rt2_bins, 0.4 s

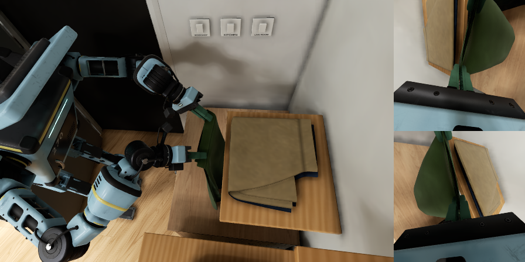R 699 -103 1105, 75 31 -59, 66 -20 73, 5. L 709 27 1133, 71 -19 -68, -65 20 -73, 4. Base. Camera 795 -425 1817, -15 50 -86, 99 11 -10

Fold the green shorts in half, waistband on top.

0 119 124 121 129 133 111 255 128 123 121 128 132 111 255 128 128 128
